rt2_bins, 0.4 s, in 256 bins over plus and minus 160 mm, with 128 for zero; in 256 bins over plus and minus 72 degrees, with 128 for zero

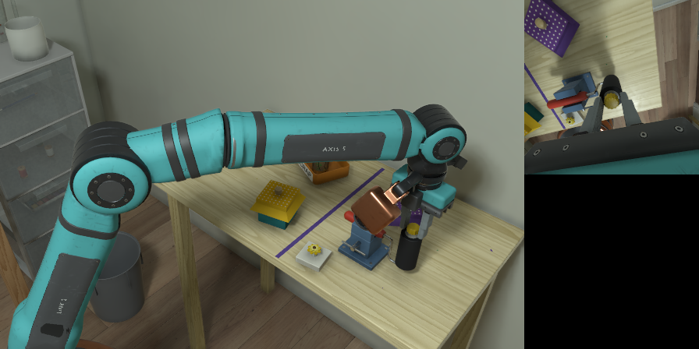R 803 -312 142, 0 0 -100, 18 -98 0, 31. Camera 120 -799 902, 43 65 -62, 83 -56 -1

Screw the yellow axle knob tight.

0 128 129 127 128 128 191 167
